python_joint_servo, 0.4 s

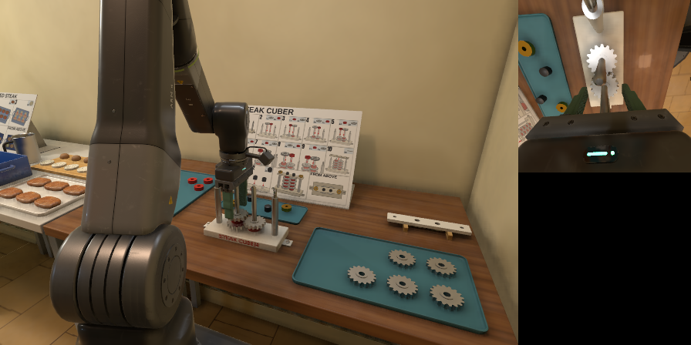R joints -18 31 104 1 45 -73, 458 63 75, -1 0 -100, -100 -1 1, 63. Torso joints 414. Base. Camera -153 -271 443, 85 37 -37, 40 -92 -1
arm.servo_j([-0.315, 0.539, 1.816, 0.009, 0.789, -1.267])
arm.gripper.move(0.063)
torso.move(0.414)
base.move(0.000, 0.000, 0.000)

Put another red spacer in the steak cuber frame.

arm.servo_j([-0.473, 0.529, 1.743, 0.008, 0.871, -1.109])
